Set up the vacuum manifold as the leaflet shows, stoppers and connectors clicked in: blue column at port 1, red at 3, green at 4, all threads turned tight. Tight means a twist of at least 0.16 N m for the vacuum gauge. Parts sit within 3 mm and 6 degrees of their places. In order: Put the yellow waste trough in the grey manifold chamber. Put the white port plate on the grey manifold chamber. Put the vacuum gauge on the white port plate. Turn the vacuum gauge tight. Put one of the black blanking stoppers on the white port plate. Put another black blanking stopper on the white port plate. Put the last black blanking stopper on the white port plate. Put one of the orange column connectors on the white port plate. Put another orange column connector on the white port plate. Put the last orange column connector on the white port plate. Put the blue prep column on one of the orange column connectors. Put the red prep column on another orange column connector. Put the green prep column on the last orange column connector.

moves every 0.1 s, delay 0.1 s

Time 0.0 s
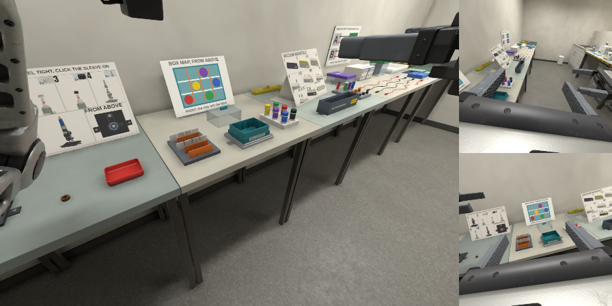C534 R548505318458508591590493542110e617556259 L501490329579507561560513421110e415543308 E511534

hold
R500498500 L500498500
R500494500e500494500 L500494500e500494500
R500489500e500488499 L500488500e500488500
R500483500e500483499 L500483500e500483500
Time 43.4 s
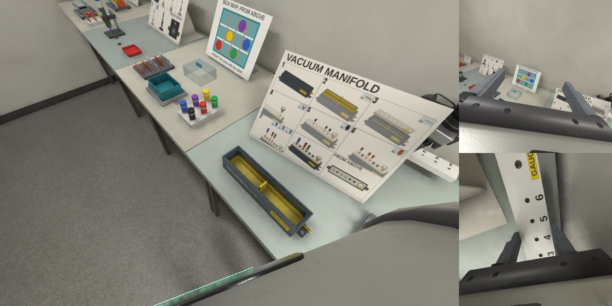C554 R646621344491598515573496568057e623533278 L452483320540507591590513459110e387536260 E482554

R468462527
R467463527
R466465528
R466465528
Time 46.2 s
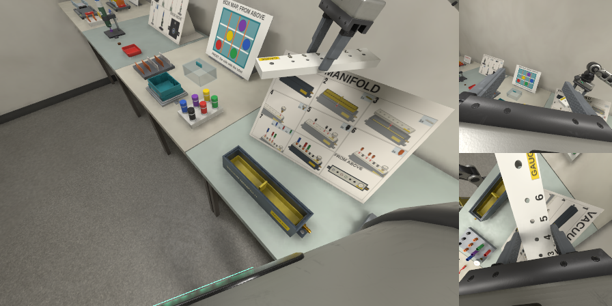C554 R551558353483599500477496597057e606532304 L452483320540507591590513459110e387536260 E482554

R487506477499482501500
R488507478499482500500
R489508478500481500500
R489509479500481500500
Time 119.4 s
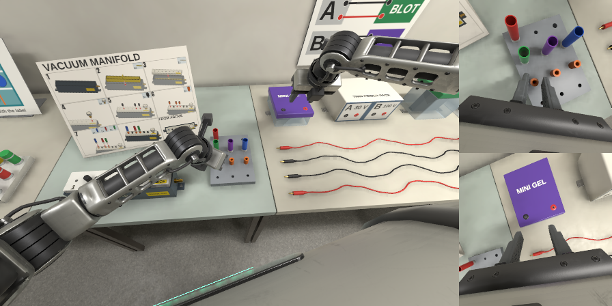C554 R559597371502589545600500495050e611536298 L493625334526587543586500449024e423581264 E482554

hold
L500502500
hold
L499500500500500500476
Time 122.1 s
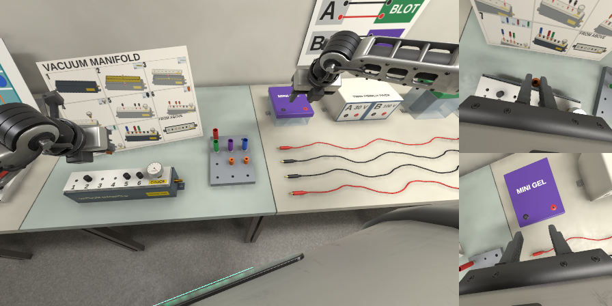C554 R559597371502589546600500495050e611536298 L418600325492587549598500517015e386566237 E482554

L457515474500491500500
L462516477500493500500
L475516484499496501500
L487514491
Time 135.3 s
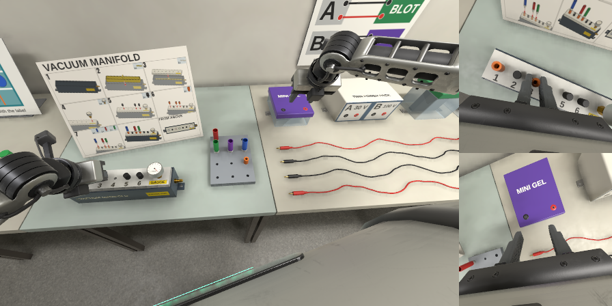C554 R559597371502589545600500495050e611536298 L414614313487587548597500526015e384566224 E482554

L500501500
hold
L500500500500500500510
L500500500500500500508
hold
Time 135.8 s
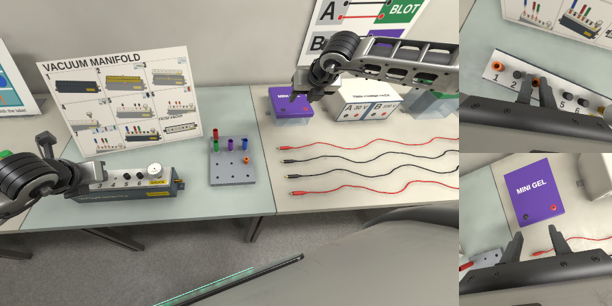C554 R559597371502589546600500495050e611536298 L413614313487587548597500526025e384566224 E482554

hold
hold
hold
L500493500
L500486500
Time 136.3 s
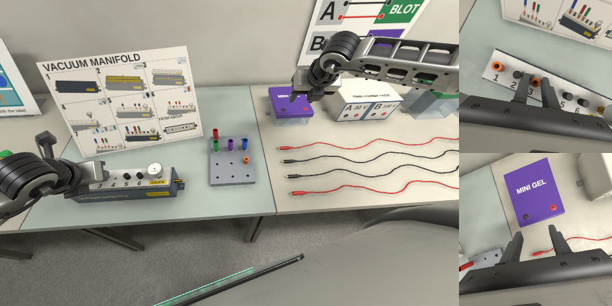C554 R559597371502589545600500495050e611536298 L413614313487587548597500526023e384566224 E482554

L500480500
L503478501
L518481506500503500500
L535487512500506500500
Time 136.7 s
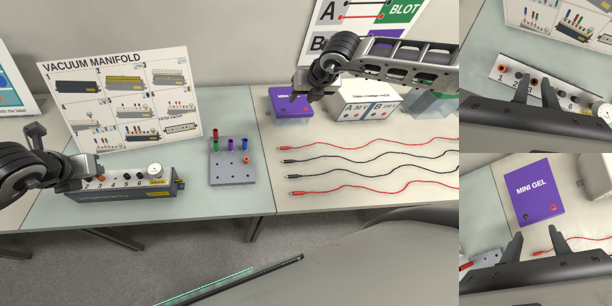C554 R559597371502589545600500495050e611537298 L414606313487587548597500526023e383564226 E482554

L545489515500508500500
L549489517500510500500
L552490517500513500500
L553493515500514500503
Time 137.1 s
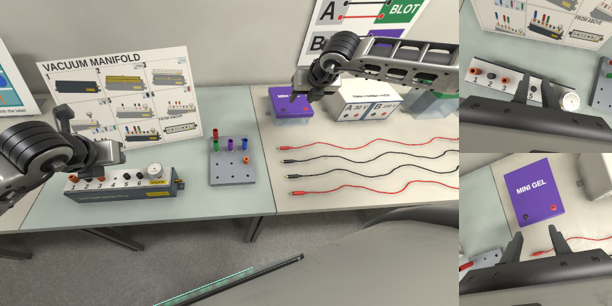C554 R559597371502589545600500495050e611536298 L432601319493587549599500514023e390570239 E482554

L554498513500514500500
L554502511500515500500
L553508508500516500500
L553512507500517499500
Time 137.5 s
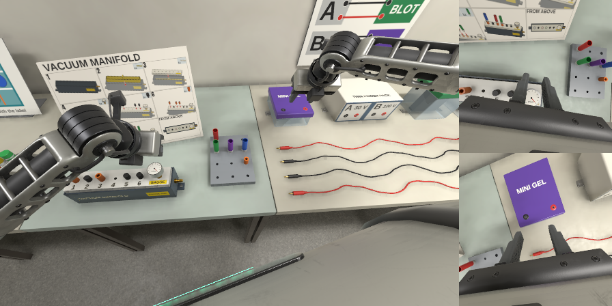C554 R559597371502589545600500495050e611536298 L458600325504587549599501489026e403574256 E482554

L553516506500517499500
L553517507501517500503
L552518508501517500500
L551518509500517499500
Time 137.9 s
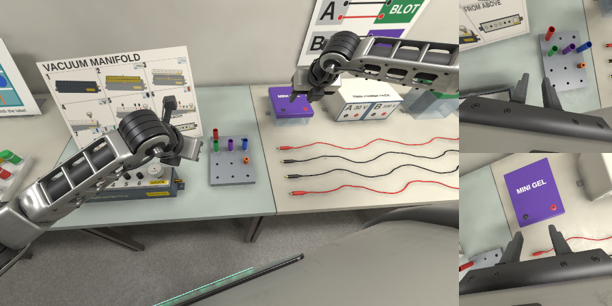C554 R559597371502589546600500495050e611536298 L479606327516587547595501468026e412577262 E482554

L550519510500516499500
L550519511500515500500
L548520511500513500500
L544519510500511499500
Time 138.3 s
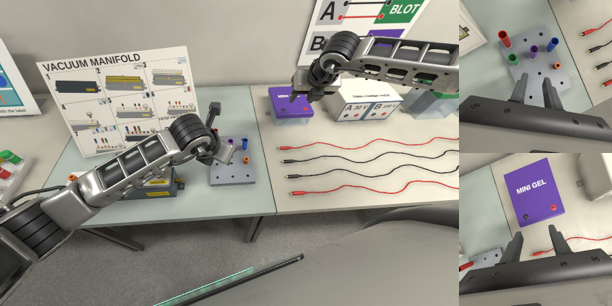C554 R559597371502589545600500495050e611537298 L504616332527587541583501444029e431577271 E482554

L533515508500508499500
L522510505
L510506502500501500500
L503502501
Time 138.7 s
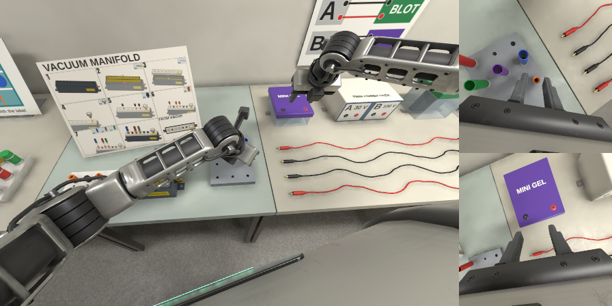C554 R559597371502589545600500495050e611536298 L516621335532587538577500436029e439577273 E482554

hold
hold
L500507500
L500515500500500500495
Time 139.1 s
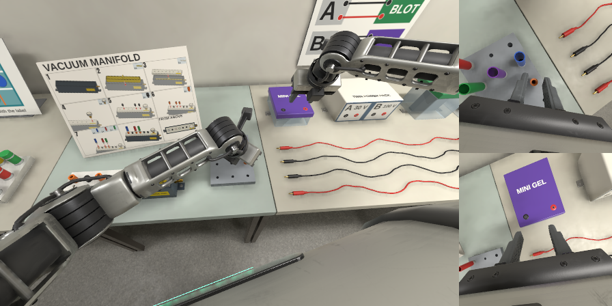C554 R559597371502589546600500495050e611537298 L517623335532587538577500436029e440577273 E482554

L500517500
L500514500
L499509499
hold
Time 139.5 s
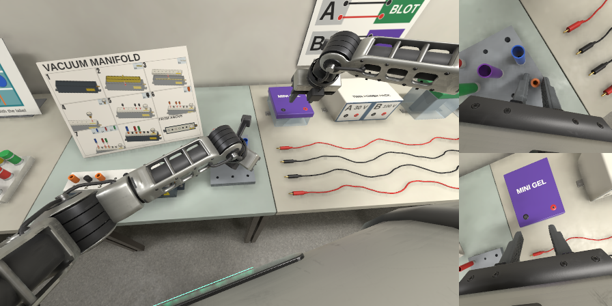C554 R559597371502589545600500495050e611536298 L517629335532587538577500436024e441579272 E482554

hold
L500500500500500500476
hold
hold
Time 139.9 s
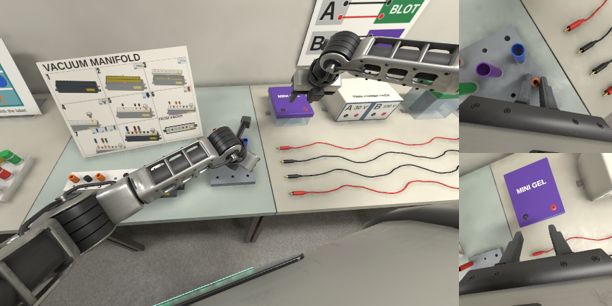C554 R559597371502589545600500495050e611537298 L517629335532587538577500436015e441579272 E482554

hold
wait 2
L500488500
L497478500
L483476499500498500500
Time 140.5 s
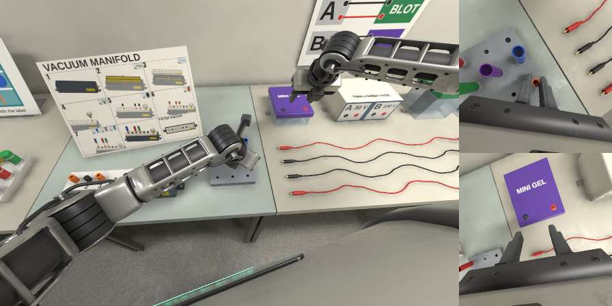C554 R559597371502589545600500495050e611536298 L516624335532587538577500436015e440578273 E482554

L466480497500495499500
L454480497500491499500
L450480496500489500500
L449479495500487501500
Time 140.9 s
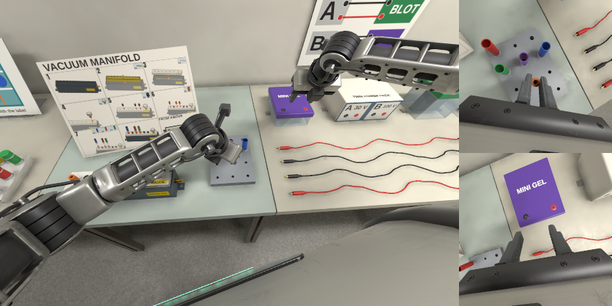C554 R559597371502589545600500495050e611536298 L498615334528586542584500445015e425577269 E482554

L449478495499486501500
L449478495499485500500
L449478494500485500500
L448479493500484500500
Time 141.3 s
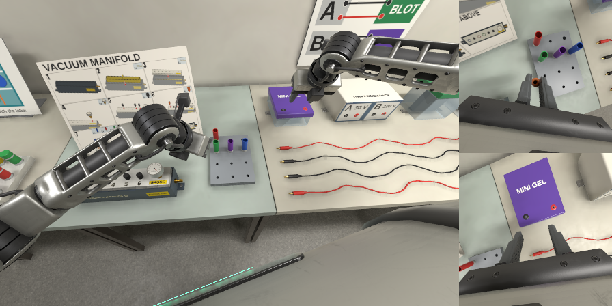C554 R559597371502589545600500495050e611536298 L479606332519587546592500462015e414575265 E482554

L448480492500484500500
L448483491499484501500
L447487488499484501500
L447494485500484500500
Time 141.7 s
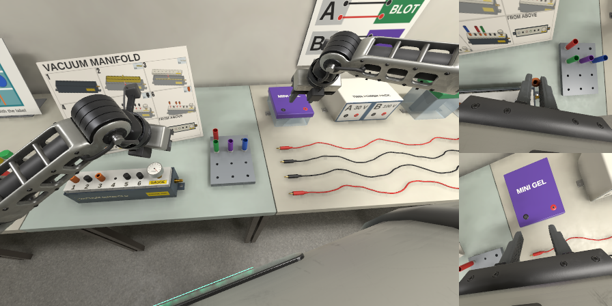C554 R559597371502589545600500495050e611536298 L453598327506587549599500488015e398570254 E482554

L448502481500484500500
L451511478500486500500
L454517477500488501500
L461520479500490501500
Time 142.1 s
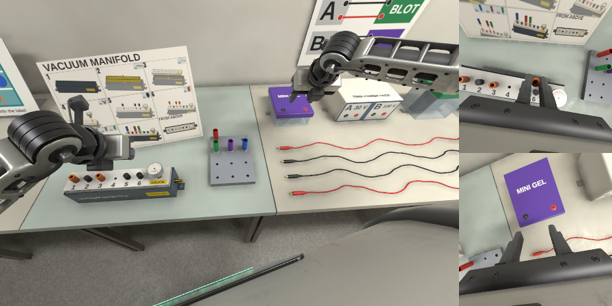C554 R559597371502589545600500495050e611536298 L431601318495587550600500510015e388568237 E482554

L469520483500492500500
L482519490
L493517496
L499511499
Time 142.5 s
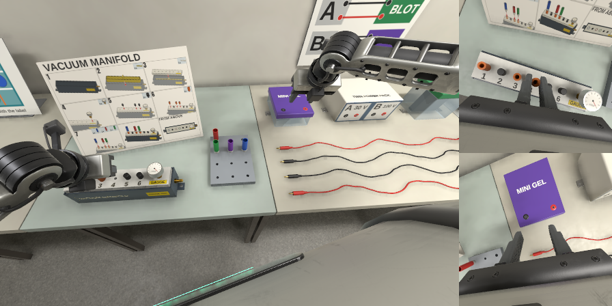C554 R559597371502589546600500495050e611536298 L422609313492587549599500517015e385567229 E482554

hold
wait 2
L500501500500499500500
L500503500
L500504500
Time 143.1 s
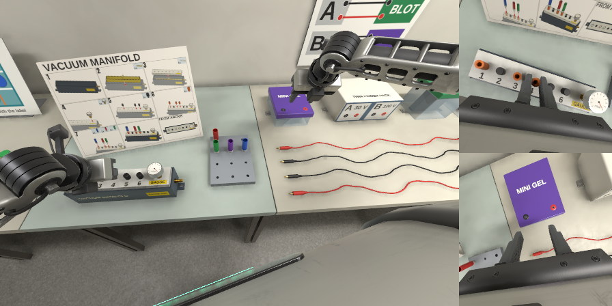C554 R559597371502589545600500495050e611536298 L422611313491587549598500517015e385567228 E482554

L501504500
L501504500
L500505500
hold
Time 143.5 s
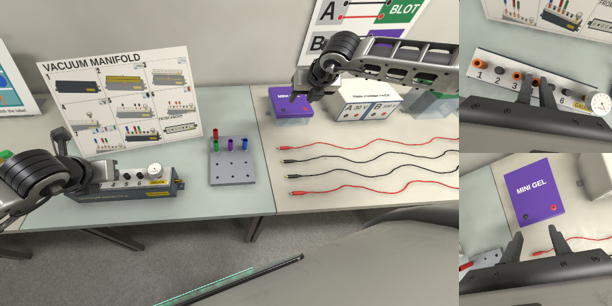C554 R559597371502589546600500495050e611536298 L422612313491587549598500518015e385568228 E482554

hold
hold
L500506501
L500509501
L500511502
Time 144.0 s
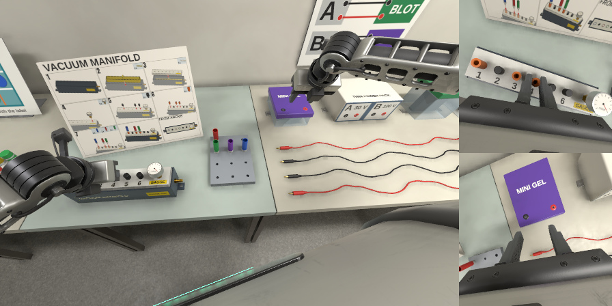C554 R559597371502589546600500495050e611537299 L422613314491586549598500518015e386569228 E482554

L499514502
L499512502
L499510502
L499506501
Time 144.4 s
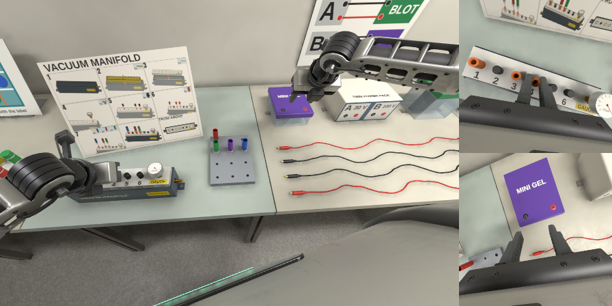C554 R559597372502589546600500495050e610537299 L422615314491586550598500517015e386569228 E482554

L500502499
L500499499
L500497499
hold
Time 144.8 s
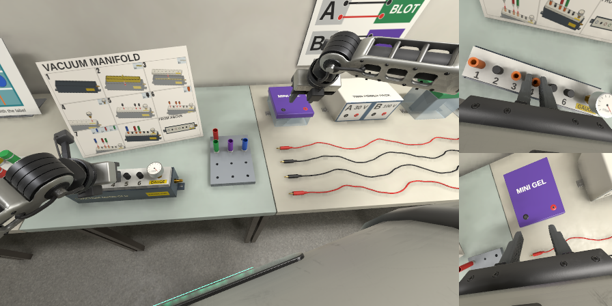C554 R559597371502589545600500495050e611536298 L422614313491587549598500518015e386569227 E482554

hold
L500497500
hold
hold
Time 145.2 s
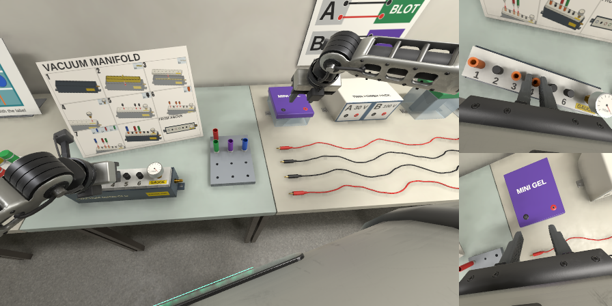C554 R559597371502589545600500495050e611536298 L422614313491587549598500517015e386569227 E482554

hold
L500500500
L500501500
hold
L500500499500500500510
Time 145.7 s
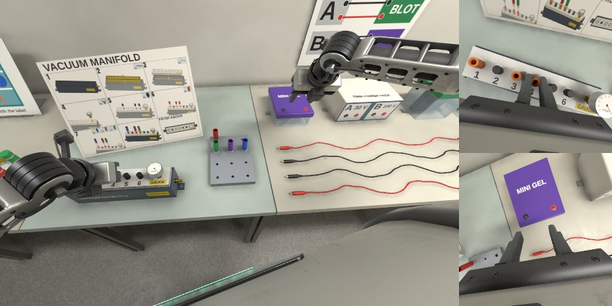C554 R559597371502589545600500495050e611536298 L422614313491587549598500517015e386569227 E482554

L500500499500500500508
hold
hold
L500501500
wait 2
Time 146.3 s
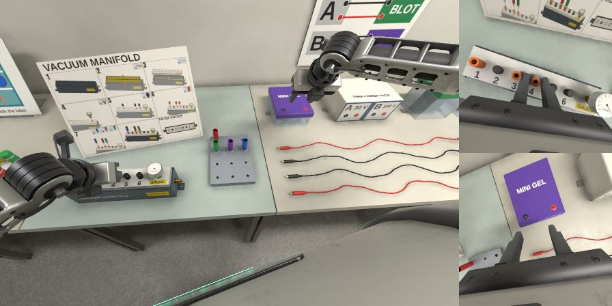C554 R559597371502589545600500495050e611537298 L422614313491587549598500517023e386569227 E482554

L500493500
L500485500
L500480500
L503478501500501500500
